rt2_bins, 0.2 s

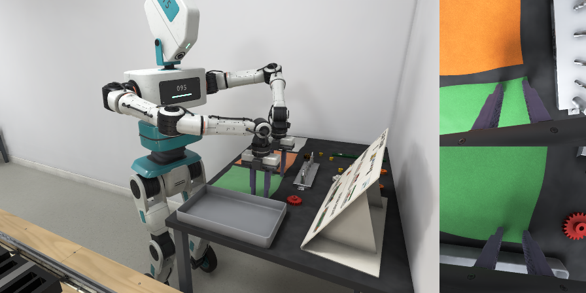R 541 41 19, 0 0 -100, 94 33 0, 38. L 472 241 19, 0 0 -100, 94 33 0, 38. Base. Camera 1081 -645 538, -69 63 -35, 68 73 -3

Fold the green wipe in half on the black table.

0 128 128 125 128 128 128 179 128 128 125 128 128 128 180 128 128 128
